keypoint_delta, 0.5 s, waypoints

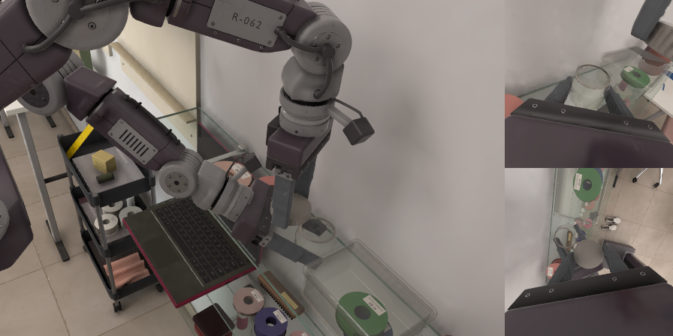R 86 462 506, 0 100 0, -49 0 -87, 59. L 146 588 546, 89 40 -19, -21 0 -98, 68. Camera 615, 4 61 79, 100 -6 0

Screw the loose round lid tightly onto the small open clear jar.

R500543499494500491505500507 L448485472502501507499501493
